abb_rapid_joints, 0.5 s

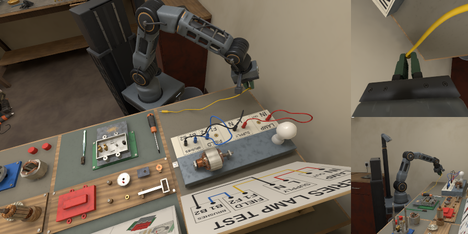R joints -17 15 96 15 43 71, 555 187 120, 38 31 -87, -79 -38 -48, 11. Torso joints 311. Base. Camera 677 -396 643, -42 40 -82, 76 65 -8
MoveAbsJ [-17.0,14.6,96.1,15.5,42.8,70.8], vmax, fine, tool0;
g_MoveTo 10.7;
Set_torso [311.2];
Set_base [0.0,0.0,0.0];

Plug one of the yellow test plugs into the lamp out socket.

MoveAbsJ [-20.2,20.9,87.0,-22.6,49.6,72.7], vmax, fine, tool0;
g_MoveTo 0.5;
